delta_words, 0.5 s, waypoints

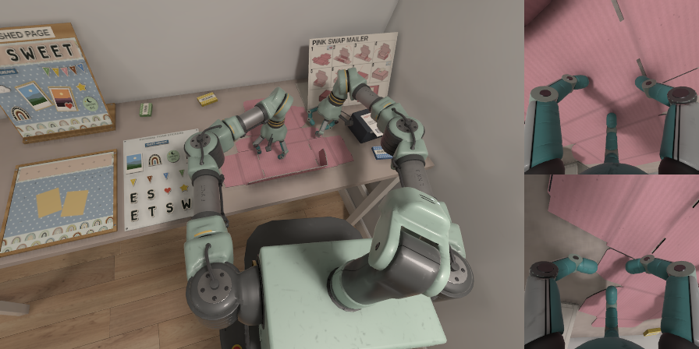R 280 799 718, -19 98 -5, -94 -20 -27, 44, tips 0 -30 132, 26 15 133, -26 15 132. L 89 805 613, 1 100 1, -96 1 -28, 76, tips 0 46 146, 41 -22 146, -39 -23 146. Base. Camera 822, 6 85 52, 100 -7 0

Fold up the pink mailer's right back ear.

R left 1 away 1 tipaway 0 open 1t500500500i500500500m500500500 L left 1 down 16 near 1 tipaway 0 open 1t500500501i499496502m498499501 B500500500
